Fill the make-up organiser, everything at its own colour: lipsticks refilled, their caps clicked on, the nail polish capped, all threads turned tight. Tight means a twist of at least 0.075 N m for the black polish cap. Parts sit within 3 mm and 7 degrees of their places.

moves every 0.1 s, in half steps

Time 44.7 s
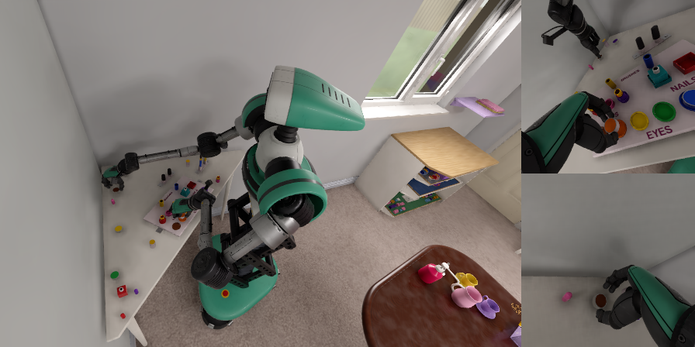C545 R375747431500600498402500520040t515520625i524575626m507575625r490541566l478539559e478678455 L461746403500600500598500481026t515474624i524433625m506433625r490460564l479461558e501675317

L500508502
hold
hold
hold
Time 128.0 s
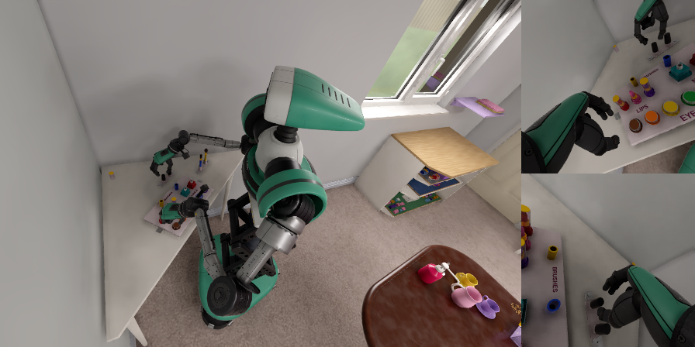C545 R423737457497600497412496452032t515523624i523570625m506570626r490540566l478539559e527693486 L456728382499600502596501471038t515479625i524427626m506427626r490460566l479461560e516671296

R500500500 L494488411
L497492436498498500500
L498496461
L500498482
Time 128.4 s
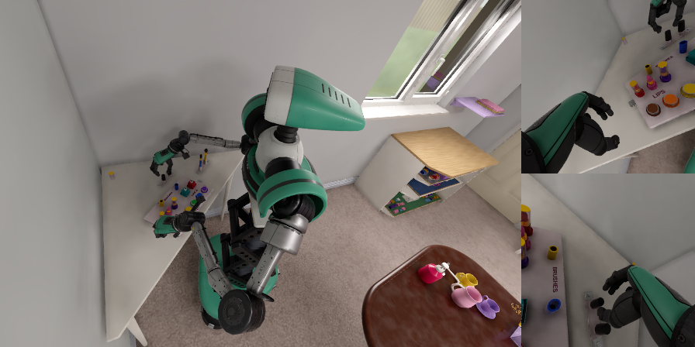C545 R423737457497600497413496452032t515523624i523570625m506570626r490540566l478539559e527693486 L455726367499600501596501472038t515479625i524427626m506427626r490460566l479461560e522664287

hold
hold
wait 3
L500502500
hold
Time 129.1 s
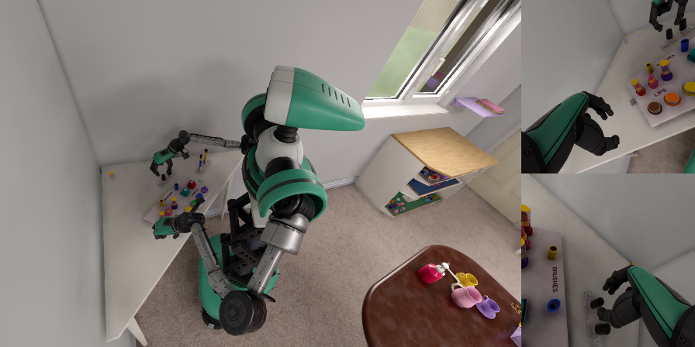C545 R423737457497600497413496452032t515523624i523570625m506570626r490540566l478539559e527693486 L455726367499600501596501472038t515479625i524427626m506427626r490460566l479461560e523664287

hold
hold
R500512500
R500524500
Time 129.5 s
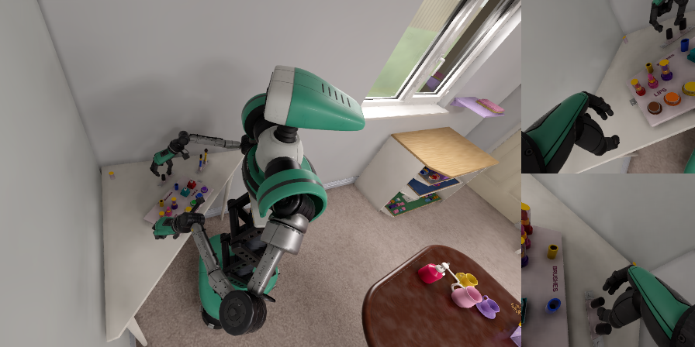C545 R423738457497600497413496452032t515523624i523570625m506570626r490540566l478539559e527693486 L455726367499600501596501472038t515479625i524427626m506427626r490460566l479461560e523664287

R500530500
R500526500t500503500i500498500m500496500
R502520500t500505500i500496500m500494500
R500514500t500505500
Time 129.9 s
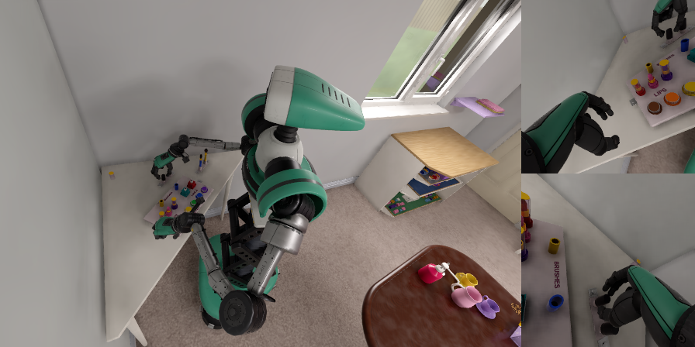C545 R423743457497600497413496452025t515527624i523568625m506566626r490540566l478539559e528693485 L455726367499600501596501472038t515479625i524427626m506427626r490460566l479461560e523664287

R500508500t500505500i500496500m500494499
Rt500504500i500496500m500494499
Rt500504500i500496500m500495500
Rt500504500i500496500m500495500
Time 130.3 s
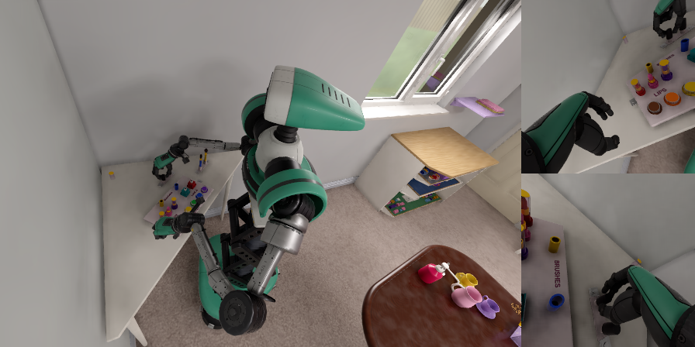C545 R423744457497600497413496452016t515530625i523563625m506560625r490540566l478539559e528693485 L455726367499600501596501472038t515479625i524427626m506427626r490460566l479461560e523664287

Rt500499500i500496500m500495500
R500498500i500496500m500501500
R500486500i500495500
R502472500i500495500m500502499
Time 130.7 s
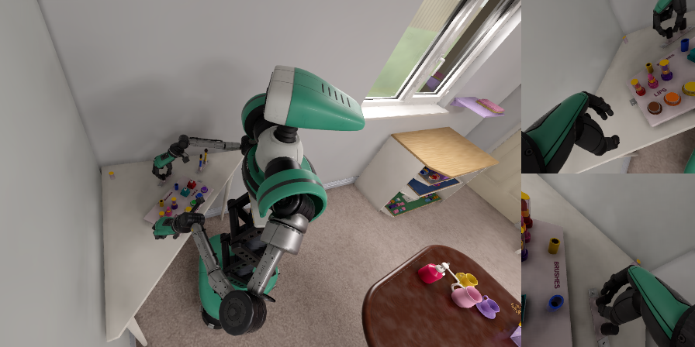C545 R423742457497600497412496452016t515529625i524559626m506560626r490540566l478539559e528693485 L455726367499600501596501472038t515479625i524427626m506427626r490460566l479461560e523664287

R508460500500498500500t500506499i500499499m500496499e507498504
R516454499500494500500t501512497i499498498m500493498r500500497l501500498
R540452496500484500500m500494499
R562454495500474500500i499496499r500500497l501501497
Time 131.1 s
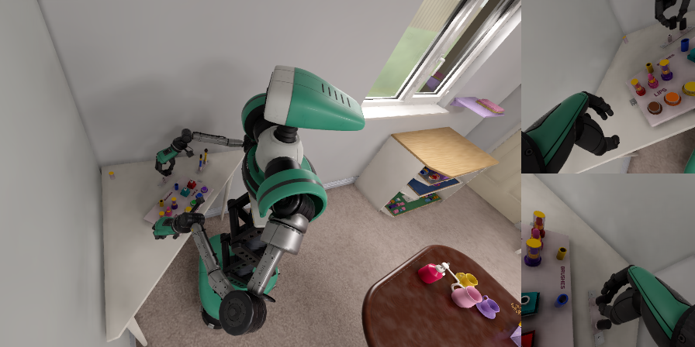C545 R429733456497600497417496445013t516531624i523560625m506558626r490540564l479539557e531692488 L455726367499600501596501472038t515479625i524427626m506427626r490460566l479461560e523664287

R577466494500468500500i499495499m500495498r500500497
R579476494500466500500t500511497i499493498m499494497r500500497l501500498
R581486493500466498500t500513496m499493496r500500497l500500498
R581490493498466498500t501515495i499492497m499492496r500500497l500500498e550474525
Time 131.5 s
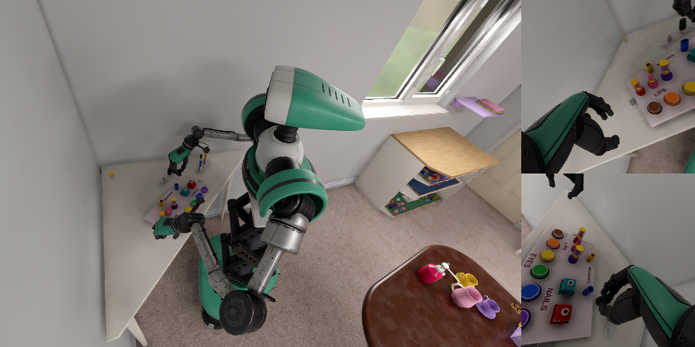C545 R446728455497600497432496427012t515531624i524559625m506558625r491540561l479540555e541686495 L455726367499600501596501472038t515479625i524427626m506427626r490460566l479461560e523664287

R577494494498468500500t501517495l500500498e549476519
R571498494500470500500r500501497l500501498e544476515
R552508497500478498500t501516495l500501498
R531516498498486498500m500492496
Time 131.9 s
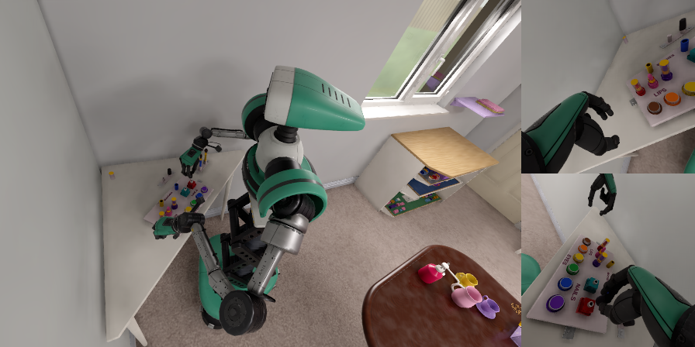C545 R459729454498600497447496415011t515532624i524559625m506558625r491541558l479541552e550682499 L455726367499600501596501472038t515479625i524427626m506427626r490460566l479461560e523664287

R513516499t500513496i498493498m500493497r499501499l500501498
R502508498t500511497i499495498m500494498r499501499
hold
R500500500i499494498r500501499
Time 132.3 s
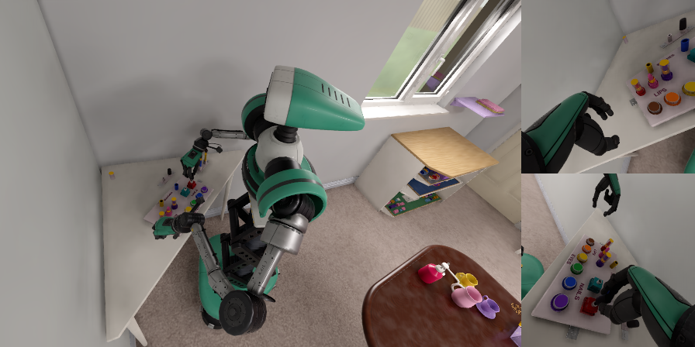C545 R460730454498600496448496414012t515532624i524559625m506558625r490542556l478542551e551681499 L455726367499600501596501472038t515479625i524427626m506427626r490460566l479461560e523664287

Rm500494497r500502499
hold
hold
R500502500504500501500
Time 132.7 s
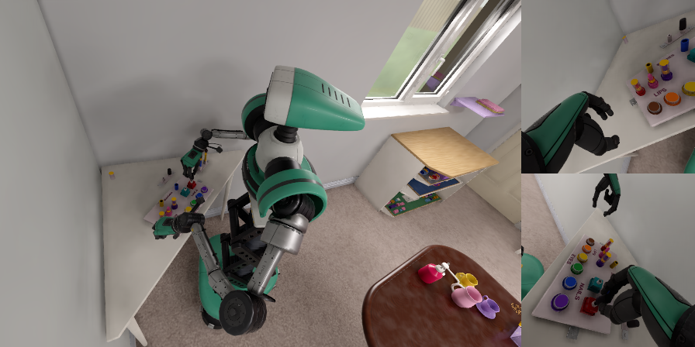C545 R460730454498600496448496415012t515531624i524559625m506558625r490543556l478542551e551681499 L455726367499600501596501472038t515479625i524427626m506427626r490460566l479461560e523664287

R500502498510500502500
R501504496510500502500
R498508498
R500512500
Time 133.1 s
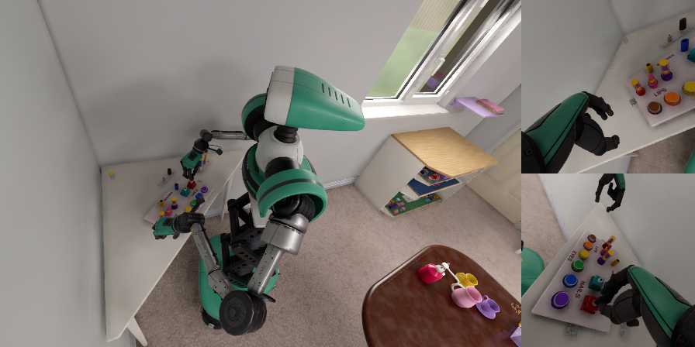C545 R460732453497600501448500414012t515531624i524559625m506558625r490543556l478542551e551681499 L455726367499600501596501472038t515479625i524427626m506427626r490460566l479461560e523664287

R500512500
R500510500
R500510500
R500512500
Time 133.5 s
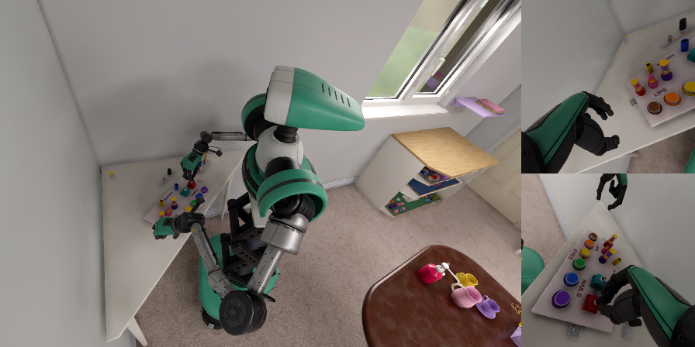C545 R460734453497600501448500414012t515531624i524559625m506558625r490543556l478542551e551682498 L455726367499600501596501472038t515479625i524427626m506427626r490460566l479461560e523664287

R500512500
R500510500
R500508500
hold
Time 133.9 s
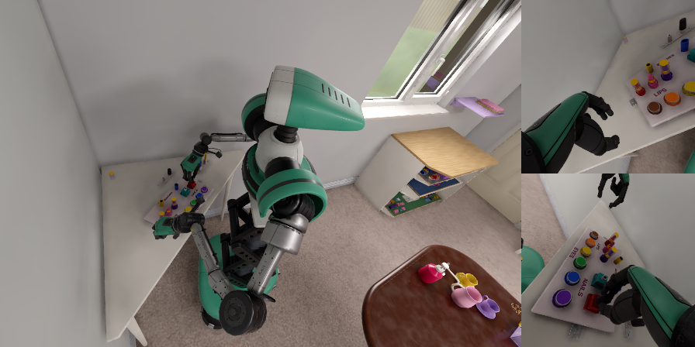C545 R460736453497600501448500414012t515531624i524559625m506558625r490543556l478542551e551682498 L455726367499600501596501472038t515479625i524427626m506427626r490460566l479461560e523664287

hold
R500500500t500513496m500493497
hold
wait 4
R500500500502526500500t499511497i499495498
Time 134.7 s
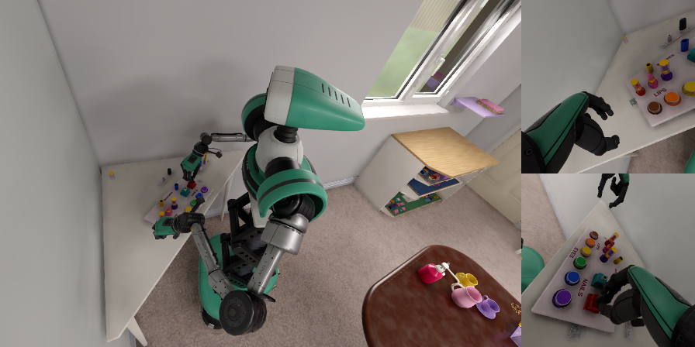C545 R460736454497600502447500415012t515531624i524559625m506558625r490543556l478542551e551682498 L455726367499600501596501472038t515479625i524427626m506427626r490460566l479461560e523664287

R500500500502556500500
R500502498502584500500t500511497e569530404
R500502500502600500500e568532380
R502502500502608498500t501513496e553520393
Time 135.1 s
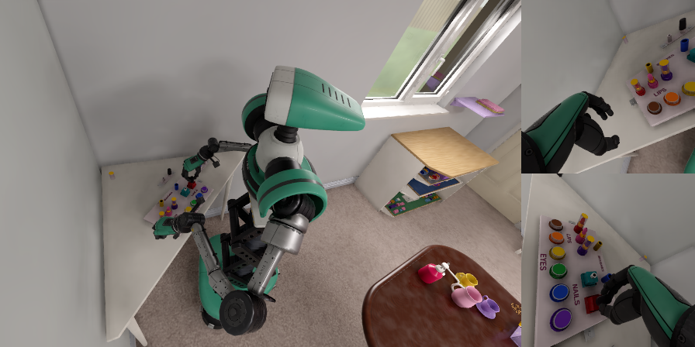C545 R460736454499600503407501463012t514531624i524559625m506558625r490543556l478542551e563687481 L455726367499600501596501472038t515479625i524427626m506427626r490460566l479461560e523664287

R502502502502608498500t501511497i499496499m500494497e531512419
R500502502502590500500t500504499i500499500m500498499e514510442
R500502502500560502500t500499500i500501500m499500500e501508478
R502502502498506502500t500498500m500501500e493490552
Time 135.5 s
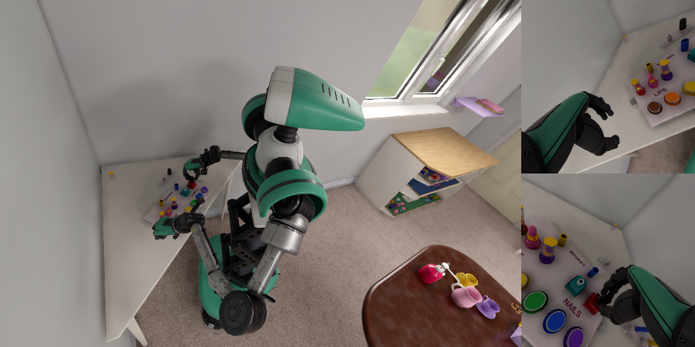C545 R460736454501600502401500517014t514530624i524560625m506559625r490543556l478542551e567689469 L455726367499600501596501472038t515479625i524427626m506427626r490460566l479461560e523664287

R502504502493456503500t500498500i500502500m500502500e484466613
R502504502494420501500t500498500i500502500m500503500e468448642
R500502500496402499500t500497500i500504500m500503500
R498498500498394500500t500498500i500503500
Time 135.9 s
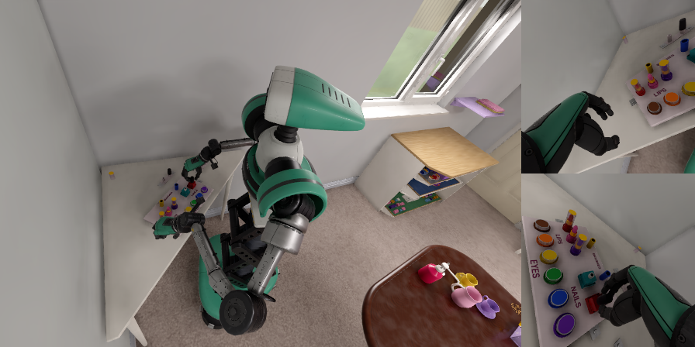C545 R460737454500600500409500459020t514527624i524563625m506562625r490543556l478542551e560679496 L455726367499600501596501472038t515479625i524427626m506427626r490460566l479461560e523664287

R498496500498394500500t500499500m500502500r500499501l500500501e377392646
R498498500498394500500t501501500m500503500r500498504l500499503e365394606
R496498501498394500500i500501500m500503500r500499503l501497504e372422563
R495496503498394500500r500498506l500499504
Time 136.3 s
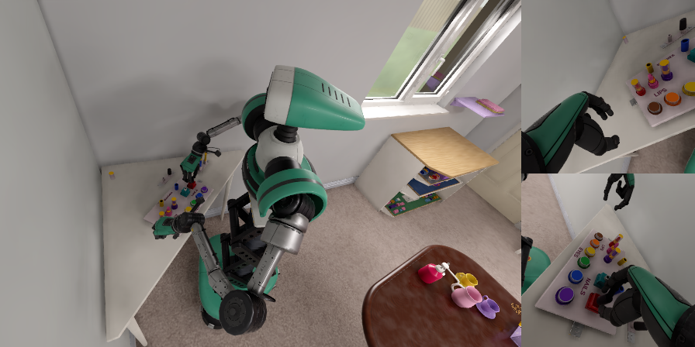C545 R460737453500600501463501407022t515527624i524564625m506565625r490542559l479540554e534660519 L455726367499600501596501472038t515479625i524427626m506427626r490460566l479461560e523664287

R498496502498394500500r500500504l500499502
R500496500498392500500r500500504l500500502
R501496496496392499500r500500503
R499496496498392500500l501500502
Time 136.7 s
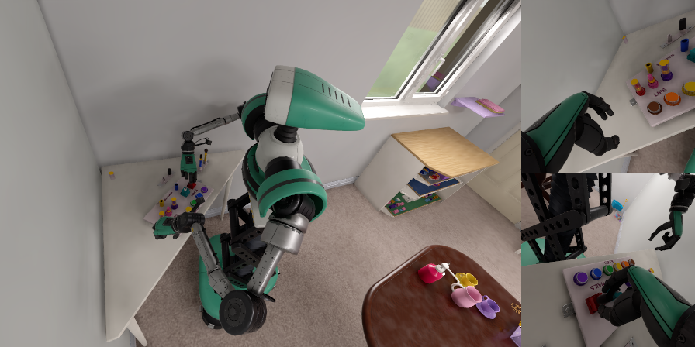C545 R460737453500600500538500407022t515528624i524565625m506565625r490541564l478539556e518664516 L455726367499600501596501472038t515479625i524427626m506427626r490460566l479461560e523664287

R498498498498394500500t500502500m500499500r500499503l501500504
R498498498498408498500t500505500i500496500m500495500
R500496498500432498500t500505500
R500496498500482500500t500505500m500495500
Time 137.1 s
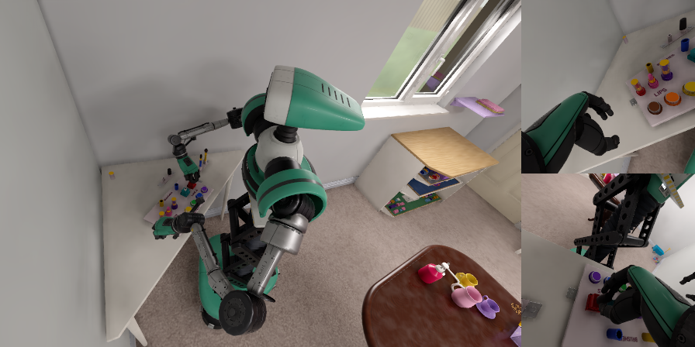C545 R460737453500600500581500441016t515531625i524563625m506562625r490540566l479539560e506671507 L455726367499600501596501472038t515479625i524427626m506427626r490460566l479461560e523664287

R500498500500532500500t500500499m500495500
R500500500500572500500i500501500m500495500
R500500502500594500500t501506499i499498500m500498499r500500499l500500499
R500500502500606500500t502513497i499496499m500498498r500500497l500500497
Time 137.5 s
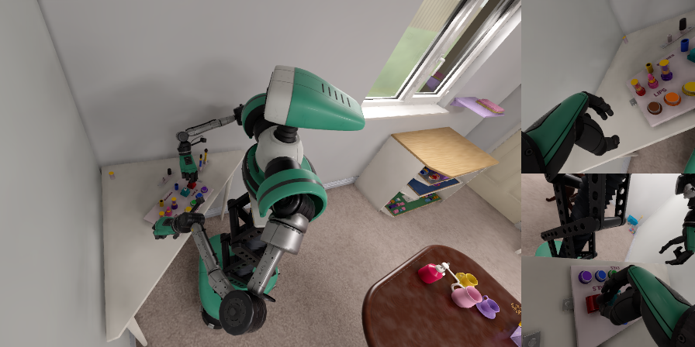C545 R460737453500600500549500413014t515531624i524562625m506558626r490540566l479539560e514667513 L455726367499600501596501472038t515479625i524427626m506427626r490460566l479461560e523664287

R500500502500608502500t502518495i499492498m500497497e572452544
R500500502500608502500i499491497m500495497r500500497
R500500500500610502500t503514496i498490497r500500497l501500498e566454528
R500500498498608502500t504513496r500500497l501501498e590500501
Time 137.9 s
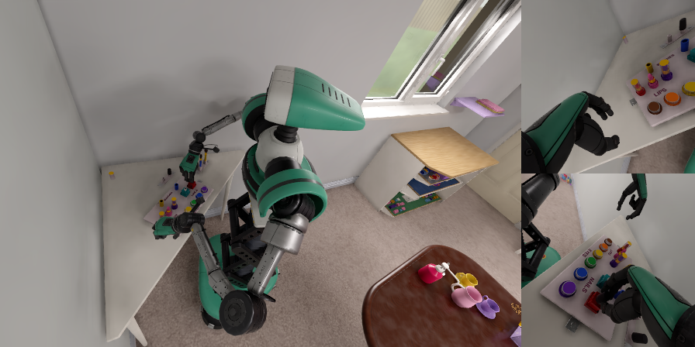C545 R460737453501600500464500407010t513535624i524563626m507558624r490540562l479539556e527657520 L455726367499600501596501472038t515479625i524427626m506427626r490460566l479461560e523664287

R503500496498608502500i498490497r500500497l501501498e620554464
R502500498500608502500r500500497l500500498e639594421
R502500500502610502500
R500502500502610500500t505513496m499496499r500501497l500500498
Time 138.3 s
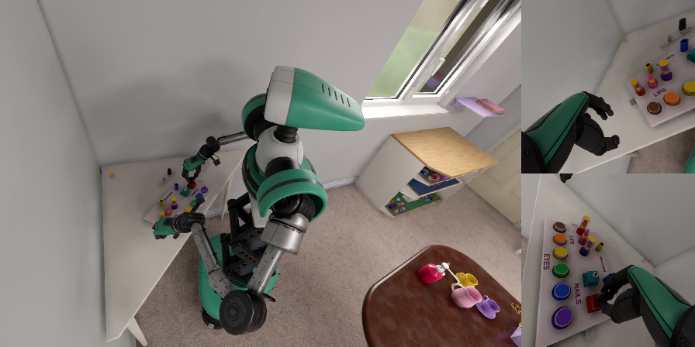C545 R460737454500600499408499460010t513535624i525562626m507558624r490540559l479540554e554673506 L455726367499600501596501472038t515479625i524427626m506427626r490460566l479461560e523664287

R498500500502610500500t504511497i498491497r500500498
R498500498502592500500t502505499i499496499m500499500r500500499
R500500498502568500500t500499500i500501500m501501500r500499502l500500501e523534399
R500500500502516500500t500499500m501502500r500500502
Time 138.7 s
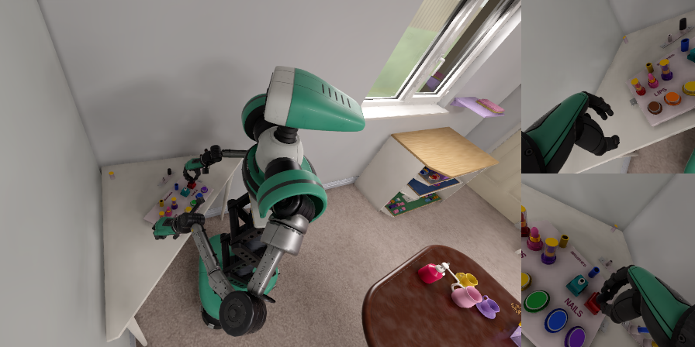C545 R460737454499600499401499517012t513534624i525564626m506558624r491540559l479540553e566687476 L455726366499600501596501472038t515479625i524427626m506427626r490460566l479461560e523664287

R498500502500460500500t500498500i500502500m500503500e483476572
R500502502500420500500t500498500i500502500m500503500
R500500502500402500500t500497500i500503500m500504500
R498498500500396500500
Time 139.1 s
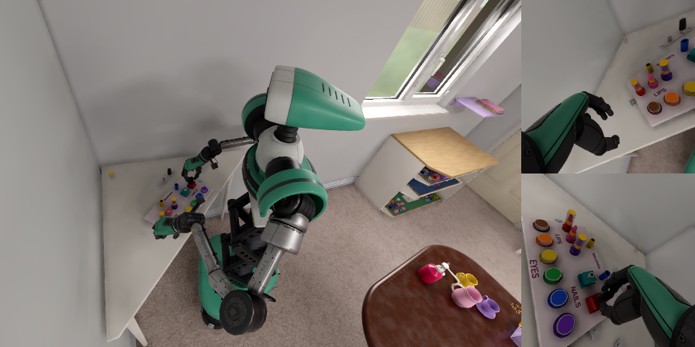C545 R460737454500600500409500459018t513531624i525566626m507562624r491540560l479540554e558677499 L455726367499600501596501472038t515479625i524427626m506427626r490460566l479461560e523664287

R498498498498396500500i500501500m500502500r500500501l500500501
R498498500498398500500t501498500i499499499m500502500r500500502l500500502e353380604
R495498503500402500500l500500503e371410559
R497498504500404500500t502498501i499499500m500502501r500500502
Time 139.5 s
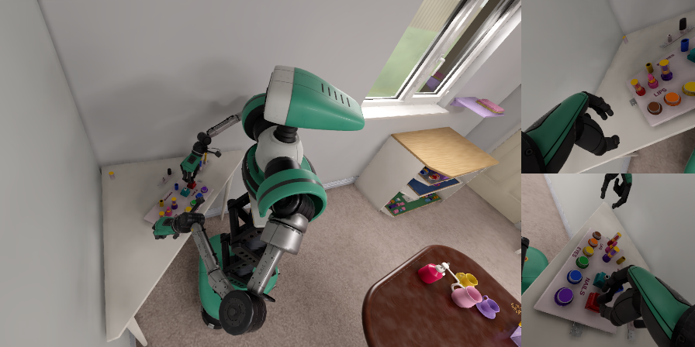C545 R460738453500600501459501409021t514529624i524566625m507564624r491540562l478540556e531655522 L455726367499600501596501472038t515479625i524427626m506427626r490460566l479461560e523664287

R498498502498400500500t501499500r500500502
R500496498496394499500l500500502
R501496494496392499500r500500502
R501498496498392498500r500500502
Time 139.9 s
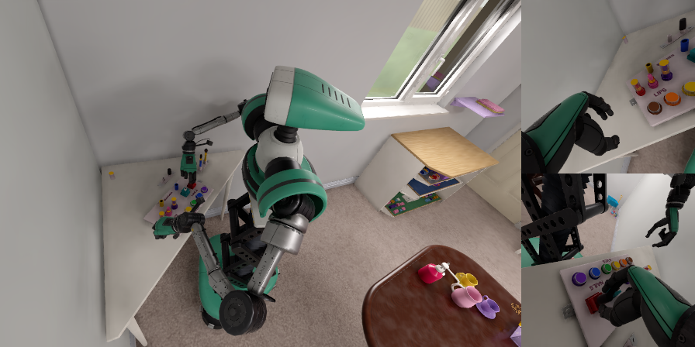C545 R460737453499600500533500405022t514528624i524566626m507565625r491540564l478540558e518662517 L455726367499600501596501472038t515479625i524427626m506427626r490460566l479461560e523664287

R499498496500392498500
R499498496500404500500t501504500i500494500m500495500r499500502l501499501
R500498498500424500500
R502498498500452498500i500494500m500495500
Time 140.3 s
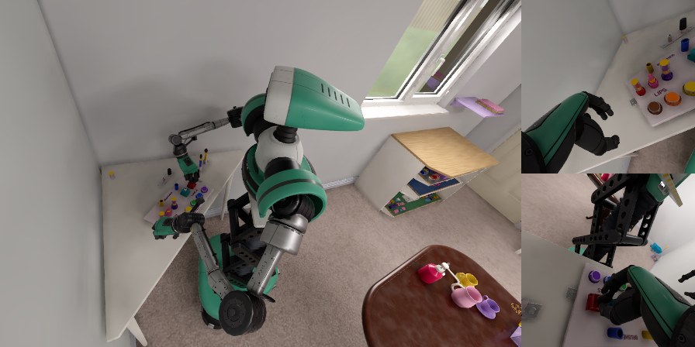C545 R460737453499600499582500442016t515531624i524562626m507561625r490540566l479539559e506670508 L455726367499600501596501472038t515479625i524427626m506427626r490460566l479461560e523664287

R500498498500478498500t500499501i500496500m500495500
Rt499500500i500498499m500499500
Rt500507498i499496498m500498498r500501499l500500499
Rt501514496i499494498m499496498r500500497l500500497
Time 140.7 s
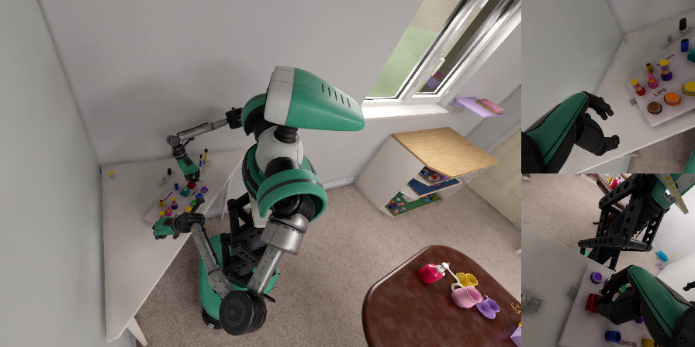C545 R460737453500600500585500447014t515531624i524560625m507560625r490540566l479539559e504671507 L455726367499600501596501472038t515479625i524427626m506427626r490460566l479461560e523664287

R500500500500514500500t501512496i499495498
R500500500500538500500i499494498r500500497
R500500500500568500500i499493498m500495498r500500497l501501498
R502500500500590500500t501511497l501501498
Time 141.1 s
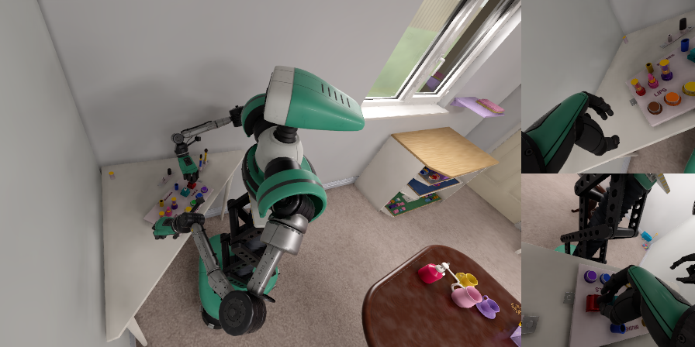C545 R460737453500600500561500421012t515532624i524560625m506559625r490540562l479540556e509669510 L455726367499600501596501472038t515479625i524427626m506427626r490460566l479461560e523664287

R502500500500604500500t501513497i499492498m500494497r500500497l501501498
R500500502500608500500t502515496m500493497r500501497l500500498
R500500502500608502500l500500498
R500502502502608502500r500501497l500500498e552436535
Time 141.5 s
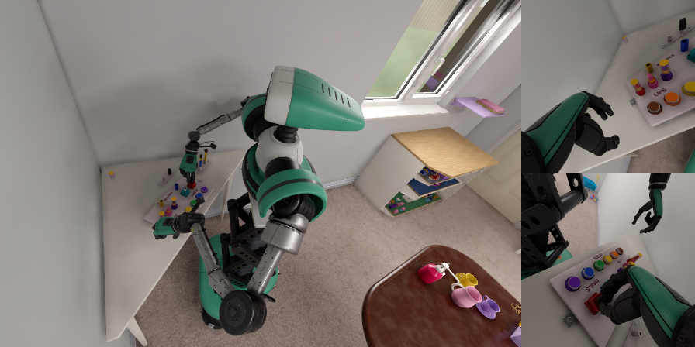C545 R460737453501600500488500401012t514532624i525559626m506559625r490541559l479540553e521658520 L455726367499600501596501472038t515479625i524427626m506427626r490460566l479461560e523664287

R500500498500604502500i498492497l500501498e571480513
R501500496498600502500e607544480
R500502498500598500500e630586446
R502502502502600500500t504515496r500501499l500501499
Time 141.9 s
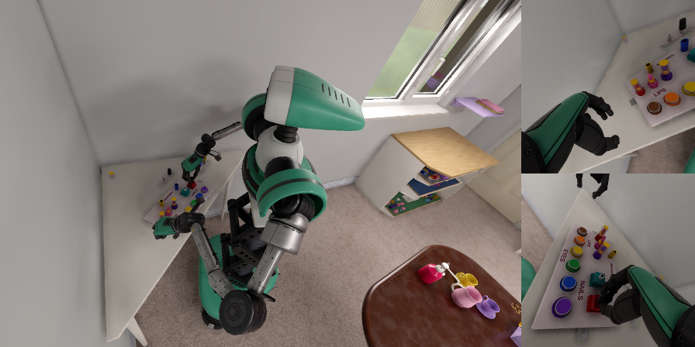C545 R460737453501600499425500433012t514532624i524559625m506559625r490541557l478541552e541663517 L455726367499600501596501472038t515479625i524427626m506427626r490460566l479461560e523664287

R500500502502604502500e632612367
R500500500502606500500
R498500500502604500500t503511497i498495499m500495498r500501500
R498500500502586500500t501503499i499498499m500498499r500500501e546558352
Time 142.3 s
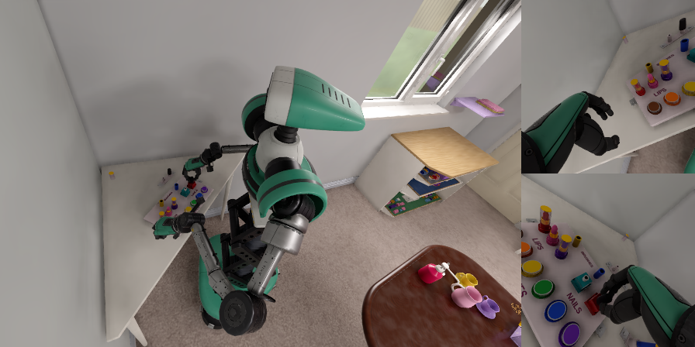C545 R460737454499600498400499493012t514532624i524559625m506559625r490542556l478542551e564684486 L455726367499600501596501472038t515479625i524427626m506427626r490460566l479461560e523664287

R500500500502554500500t500499500i500501500m500501500e514526425
R500500500502496500500t500499500m500501500r500499500
R498500500502446500500t500498500i500502500m500502500
R500502502500416500500t500498500i500502500m500503500e441432653
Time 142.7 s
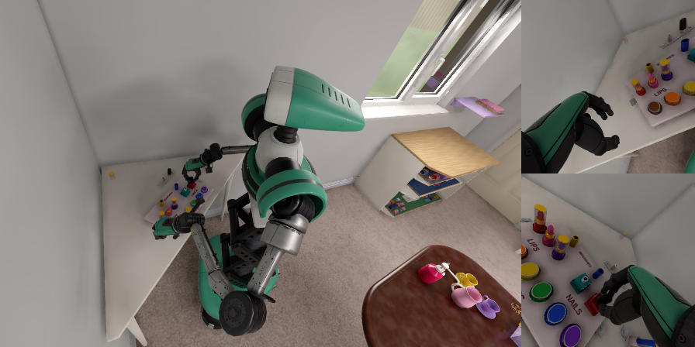C545 R460737454499600499400499498016t514530624i524561626m507561625r490541557l478542551e564684486 L455726367499600501596501472038t515479625i524427626m506427626r490460566l479461560e523664287

R500500500500402498500t500496500i500504500m500504500e414410664
R500500498498398498500t500497500i500503500e397402640
R498498498498398500500t500499500i500503500m500502500r500499502l500499502e378394615
R498498498498400500500m500501500r500499506e363394588
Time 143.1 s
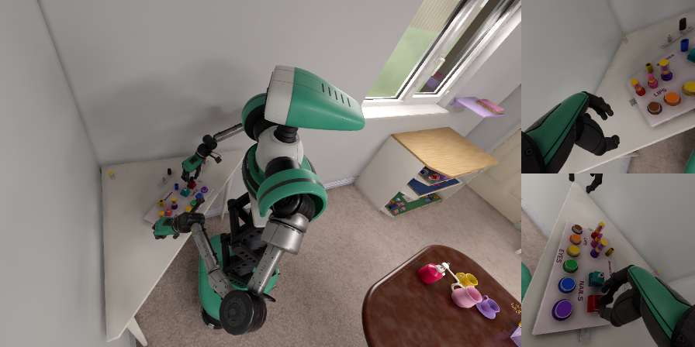C545 R460738453500600500433500426023t514527624i524565626m507565625r490541557l478541552e543665515 L455726367499600501596501472038t515479625i524427626m506427626r490460566l479461560e523664287

R498498502498402500500t501501500l501498506e377422550
R497498505500402500500l501499503
R500498502498396500500i499500500r500500502
R500496498496392499500r500500502l501499503
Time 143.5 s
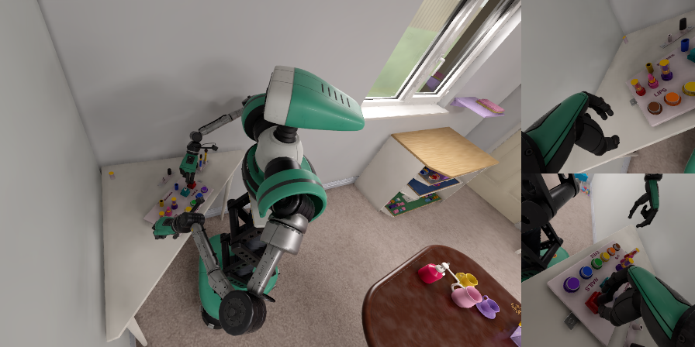C545 R460738453500600500499500400023t515528624i524565626m507565625r490540563l479540556e523657520 L455726367499600501596501472038t515479625i524427626m506427626r490460566l479461560e523664287

R501496496496392499500
R500498498498392500500r500500502
R500498498500394500500t500502500i500498500m500498500r500500502l500500502
R498498498500408500500t500505500i500494500m500495500
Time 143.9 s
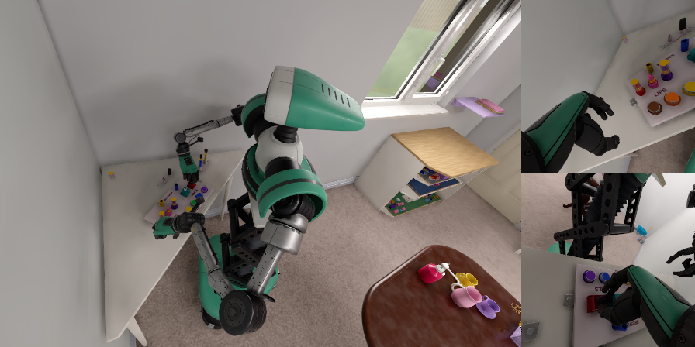C545 R460738453499600499568500427021t515528624i523564626m507564625r490540565l479539559e511668512 L455726367499600501596501472038t515479625i524427626m506427626r490460566l479461560e523664287

R498498500500430498500t500505500m500495500
R500500500500476498500t500505500i500494500m500494500
R500500500500526500500t500500499i500499500m500494500
R502500500500568500500t500504499i500497499m500498499
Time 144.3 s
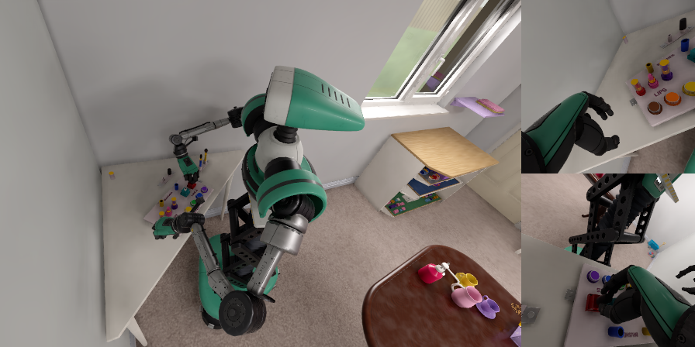C545 R460738453500600499576500435015t515530625i524560626m507560626r490540566l479539560e507670509 L455726367499600501596501472038t515479625i524427626m506427626r490460566l479461560e523664287

R502500500500594500500t501511497i499495498m499497498r500500498l500500498
R500500500500586500500t502518495i499492497m499495496r500500497
R498498500500560500500m499493496l501500497
R498500500500542500500t503517495i499492498m500492497r500500497
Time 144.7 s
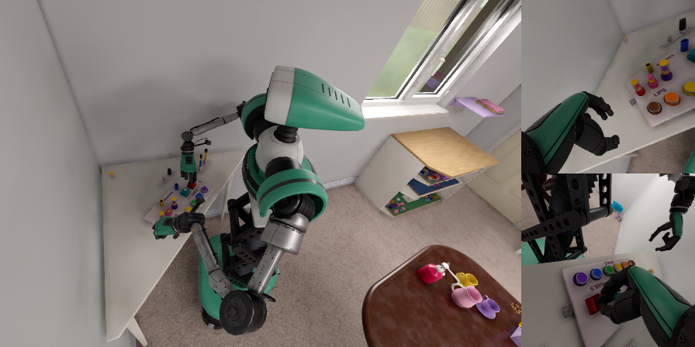C545 R460738453500600500526500404012t514532624i524559625m506560625r491540563l479539557e517664516 L455726367499600501596501472038t515479625i524427626m506427626r490460566l479461560e523664287

R500500500500536500500i498492497r500500497l501501497
R500500498500536500500t503515495m500493497
R500500500500536500500t502511497i498494498m500495498r500500497l500500498
R500500502500556502500r500500497l500500498
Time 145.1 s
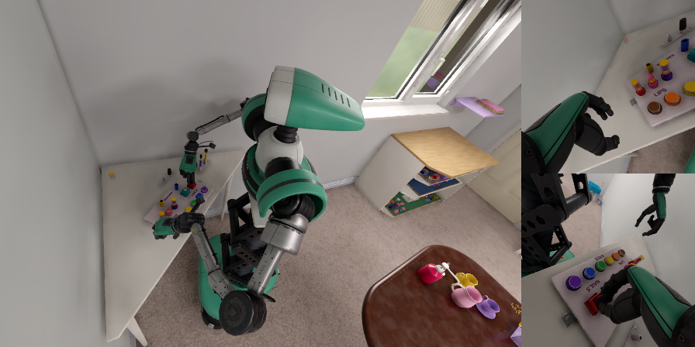C545 R460738453501600500499500400012t515532624i524560626m507559625r491540560l479540554e521660519 L455726367499600501596501472038t515479625i524427626m506427626r490460566l479461560e523664287

R502502502502584502500l500500498e542458523
R503502496500598500500t502513496i499493497m499494497r499501498l500501498e579502502
R503500496498600500500t502514495i499492497e615558469
R502502500500602500500t503517495i499491497m499493497r499501499l500501499e639596431
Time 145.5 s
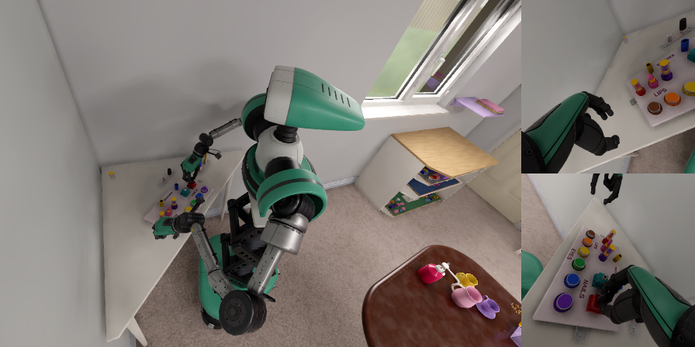C545 R460738453501600498435499424012t515532624i524559625m506559625r490541558l479541552e536660519 L455726367499600501596501472038t515479625i524427626m506427626r490460566l479461560e523664287

R500502502502606502500r500501499l500501499
R498500502502608500500t503516495
R498500500502610500500r500501499l500501499
R498500500502598500500t501508498i499496499m500496499
